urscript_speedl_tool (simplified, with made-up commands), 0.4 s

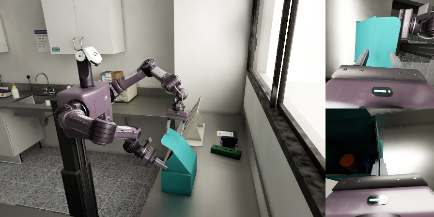R -7 681 1004, 83 51 -21, -25 0 -97, 2. L 47 540 1111, -19 94 -28, -97 -12 23, 62. Base. Camera 837, -1 34 94, 100 3 0

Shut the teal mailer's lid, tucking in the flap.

right: speedl(in_tool([0.000, 0.000, 0.001, 0.00, 0.00, 0.00]), a=5)
right: rq_move(255)
left: speedl(in_tool([-0.040, -0.022, 0.122, 0.00, 0.00, 0.00]), a=5)
left: rq_move(112)
set_base([0.000, 0.000, 0.000])
